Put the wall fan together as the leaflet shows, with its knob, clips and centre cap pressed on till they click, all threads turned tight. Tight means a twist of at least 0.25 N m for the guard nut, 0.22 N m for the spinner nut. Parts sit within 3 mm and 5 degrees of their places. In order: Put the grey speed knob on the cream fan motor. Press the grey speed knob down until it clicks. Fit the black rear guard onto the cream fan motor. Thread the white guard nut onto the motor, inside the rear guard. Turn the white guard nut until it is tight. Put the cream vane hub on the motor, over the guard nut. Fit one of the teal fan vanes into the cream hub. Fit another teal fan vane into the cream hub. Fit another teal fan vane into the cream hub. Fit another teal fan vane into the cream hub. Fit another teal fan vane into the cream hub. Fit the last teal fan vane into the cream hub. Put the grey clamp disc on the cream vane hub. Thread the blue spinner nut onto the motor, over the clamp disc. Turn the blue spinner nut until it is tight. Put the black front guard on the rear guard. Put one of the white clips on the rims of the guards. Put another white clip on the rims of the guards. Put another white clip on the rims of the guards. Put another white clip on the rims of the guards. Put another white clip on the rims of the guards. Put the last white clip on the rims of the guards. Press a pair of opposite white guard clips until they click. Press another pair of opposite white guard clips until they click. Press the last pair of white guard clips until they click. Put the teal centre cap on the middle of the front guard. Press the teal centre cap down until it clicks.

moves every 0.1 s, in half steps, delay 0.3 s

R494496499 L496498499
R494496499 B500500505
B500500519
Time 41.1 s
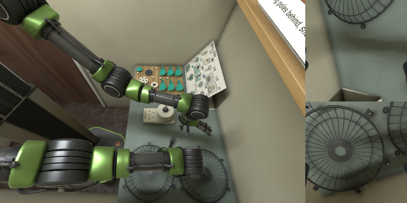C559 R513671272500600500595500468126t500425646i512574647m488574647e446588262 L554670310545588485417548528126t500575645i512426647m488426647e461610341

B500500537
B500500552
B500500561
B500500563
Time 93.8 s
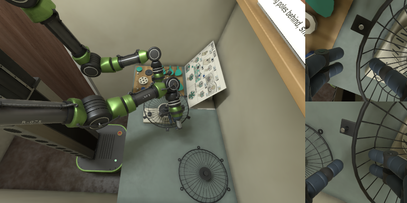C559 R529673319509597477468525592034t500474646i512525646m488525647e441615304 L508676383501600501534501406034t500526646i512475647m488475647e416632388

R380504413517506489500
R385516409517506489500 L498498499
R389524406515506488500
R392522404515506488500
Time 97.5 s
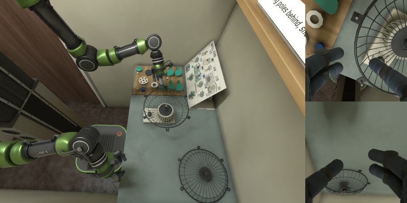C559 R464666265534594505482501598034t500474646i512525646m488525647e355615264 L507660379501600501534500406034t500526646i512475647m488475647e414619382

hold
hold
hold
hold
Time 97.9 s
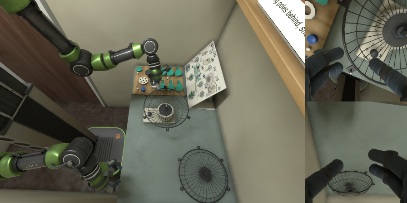C559 R462666259534594506482500598034t500474646i512525646m488525647e355616262 L504659373501600502534501406034t500526646i512475647m488475647e414619380

hold
hold
hold
hold
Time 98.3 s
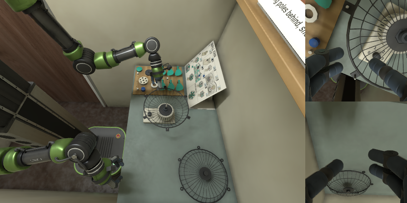C559 R462666261534594505482501598034t500474646i512525646m488525647e355615263 L505660375501600501534501406034t500526646i512475647m488475647e414619381

hold
hold
hold
L493514521t500504500i500496500m500496500
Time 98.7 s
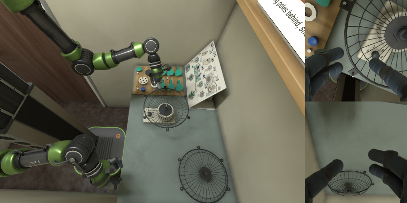C559 R462666261534594506482501598034t500474646i512525646m488525647e355616262 L505660375501600501534501406034t500526646i512475647m488475647e414619380

L493534548t500512500i500487500m500488500
L491556579502498501500t500515500i500485500m500485500
L489570596
L490582603502498501500
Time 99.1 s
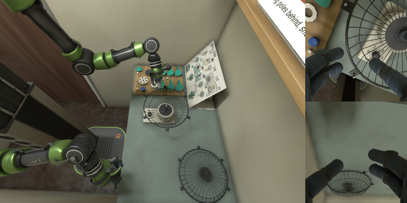C559 R462666261534594505482501598034t500474646i512525646m488525647e355616262 L505661376501600501534501406039t500529646i512473647m488473647e414619381

L491592601502498501500
L495598597502498501500
L497602593
L498600591502498501500
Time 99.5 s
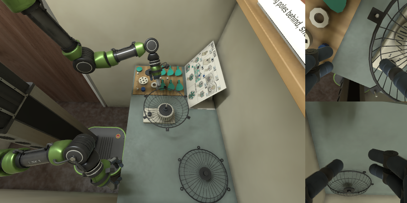C559 R462666261534594505482501598034t500474646i512525646m488525647e355616262 L503672391500600501535501406064t500542646i512460647m488460647e414619384

L496596590
L495582579
L496564561
L496540538
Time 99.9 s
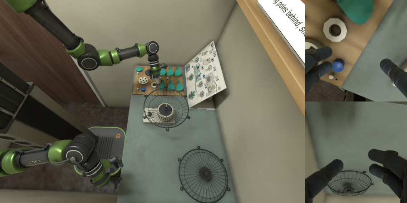C559 R462666261534594506482501598034t500474646i512525646m488525647e355616262 L503689406499600502535502407065t500542646i512460647m488460647e420617390

hold
hold
hold
hold
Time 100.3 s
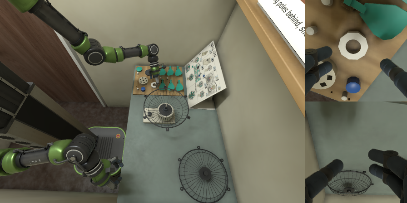C559 R462666261534594505482501598034t500474646i512525646m488525647e355616262 L503699416499600502536502407065t500542646i512460647m488460647e424615394

hold
L498526499
L499552497
L499564497
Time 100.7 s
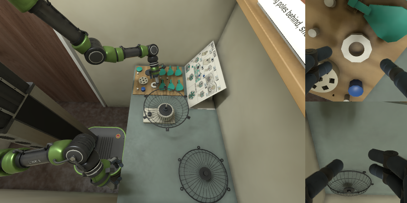C559 R462666261534594505482501598034t500474646i512525646m488525647e355616262 L503699416499600502536502407065t500542646i512460647m488460647e424615394

L499558497
L498538499
hold
hold
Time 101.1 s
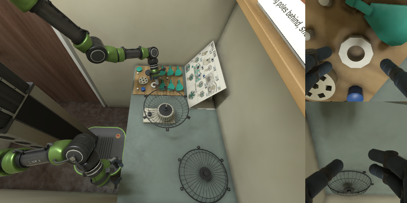C559 R462666261534594505482501598034t500474646i512525646m488525647e355616262 L503707416499600502536502407065t500542646i512460647m488460647e428613396

hold
hold
hold
Lt500495500i500505500m500505500
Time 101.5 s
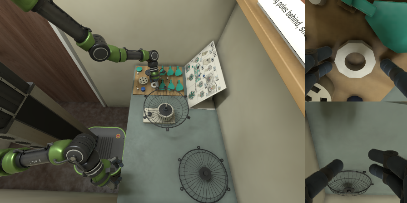C559 R462666261534594505482501598034t500474646i512525646m488525647e355616262 L503711416499600502536502407065t500542646i512460647m488460647e430612397

hold
Lt500495500i500505500m500505500
Lt500495500i500505500m500505500
Lt500495500i500505500m500505500
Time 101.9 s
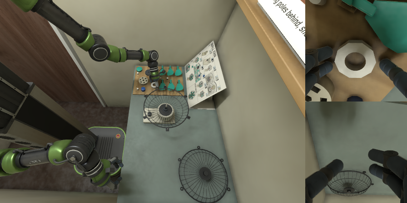C559 R462666261534594505482501598034t500474646i512525646m488525647e355616262 L503711416499600502536502407059t500539646i512463647m488463647e430612397

Lt500495500i500505500m500505500
Lt500495500i500506500m500506500
Lt500499500i500501500m500501500
Lt500491498i500507498m500506498
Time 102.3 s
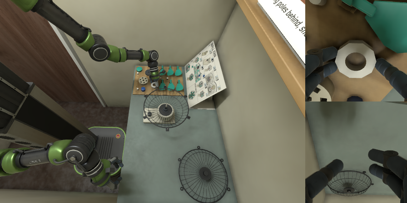C559 R462666261534594505482501598034t500474646i512525646m488525647e355616262 L503711416499600502536502407048t500533646i512468647m488468647e430612397

Lt500483495i500513496m500513496
Lt500477492i500518495m500517495
Lt500478493
L499484497500498500500i500518496m500517496
L498456495500494500500
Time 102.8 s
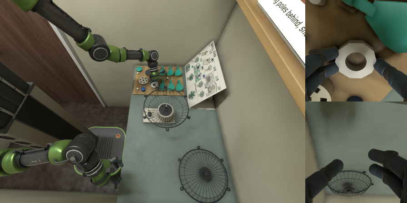C559 R462666261534594505482501598034t500474646i512525646m488525647e355616262 L503711416499600502536502407045t500531645i512469646m488470646e430612397

L498424481500484500500
L498398465500472500500
L502386445500464500500
L507382429500462500500
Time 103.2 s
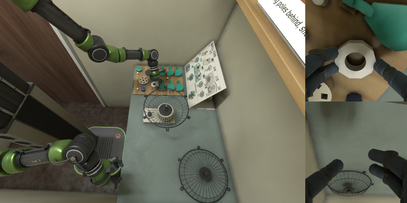C559 R462666261534594505482501598034t500474646i512525646m488525647e355616262 L503705415499600502539502408044t500531645i512469647m488470646e426614395

L513384419500464500500
L519388411500466500500
L524394405500468500500
L527402399500468500500
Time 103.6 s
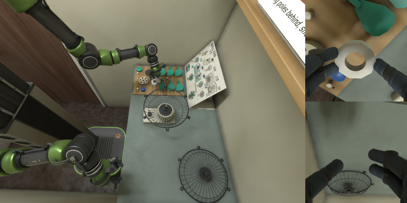C559 R462666261534594505482501598034t500474646i512525646m488525647e355616262 L504687406499600503556503417044t500531645i512469647m488470646e416618387

L530420389498466499500
L531442379498462499500
L533462371498458499500
L536474365498458499500
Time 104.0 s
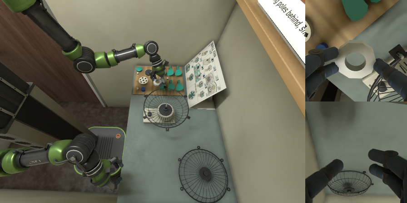C559 R462666261534594505482501598034t500474646i512525646m488525647e355616262 L509672390498600503570503429044t500531645i512469647m488470646e413619383

L536478365498460499500
L538476366498462499500
L533480380499468497500
L525492398499474497500
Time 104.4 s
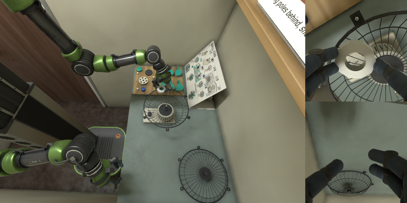C559 R462666261534594505482501598034t500474646i512525646m488525647e355616262 L515667370497600502584503446044t500531645i512469647m488470646e415619378

L515500427500482500500
L508502459
hold
L500498496499498497500
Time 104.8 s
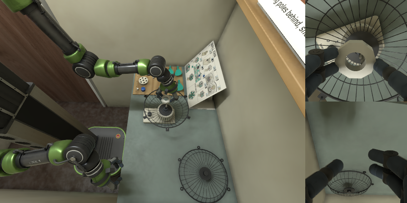C559 R462666261534594505482501598034t500474646i512525646m488525647e355616262 L519665352498600502592503460044t500531645i512469647m488470646e420618373

hold
hold
hold
L498520499502500501500
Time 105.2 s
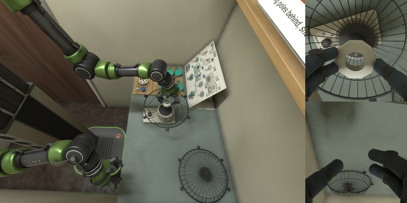C559 R462666261534594505482501598034t500474646i512525646m488525647e355616262 L520665350498600501593503462044t500531645i512469647m488470646e420617372

L496542498504500502500
L496562498
L498570499
L497566501
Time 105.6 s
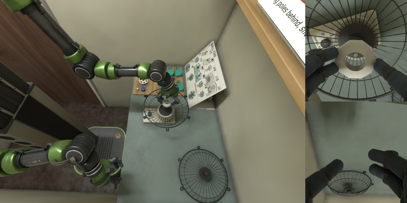C559 R462666261534594505482501598034t500474646i512525646m488525647e355616262 L520668350497600502593503462044t500531645i512469647m488470646e420617372

L497556501500500500500
L497536501
hold
hold
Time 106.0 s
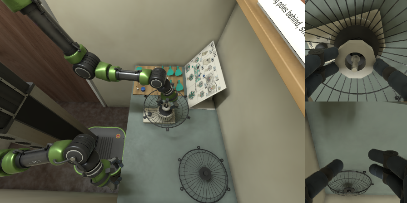C559 R462666261534594505482501598034t500474646i512525646m488525647e355616262 L520678350497600503593504462044t500531645i512469647m488470646e421617372

hold
hold
L497502501
L498504499
L498506499
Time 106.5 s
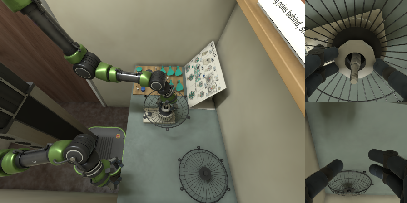C559 R462666261534594505482501598034t500474646i512525646m488525647e355616262 L520681350497600503593504462044t500531645i512469647m488470646e421617372

L498506499i500519495
hold
L497504501
L497504501
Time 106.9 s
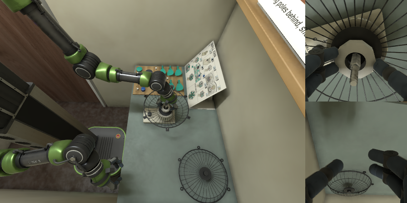C559 R462666261534594505482501598034t500474646i512525646m488525647e355616262 L520682350497600503593504462044t500531645i512469647m488470646e421617372

L497504501
L497504501
hold
hold
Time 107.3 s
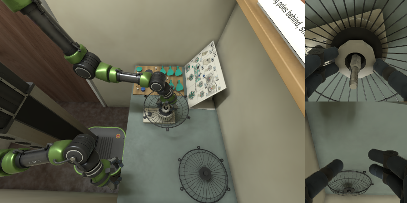C559 R462666261534594505482501598034t500474646i512525646m488525647e355616262 L520683350497600503593504462044t500531645i512469646m488470646e421617372

hold
hold
L498500499499522502500
L498500499499548502500
L496500500499584502500
